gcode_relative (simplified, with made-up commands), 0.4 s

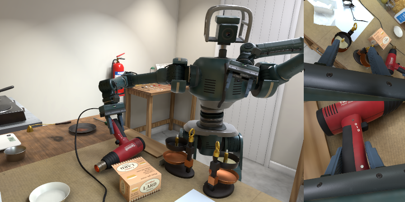R 273 -480 1004, 30 30 -91, 74 -67 2, 44. L 372 -10 1239, 68 -32 -66, -24 -95 21, 60. Base. Camera 1201 -262 1394, -97 -7 -25, -8 100 5

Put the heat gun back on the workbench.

T1 G91 G1 X-7.3 Y-9.0 Z-39.0 A14.9 B-10.0 C-2.2 S34.3
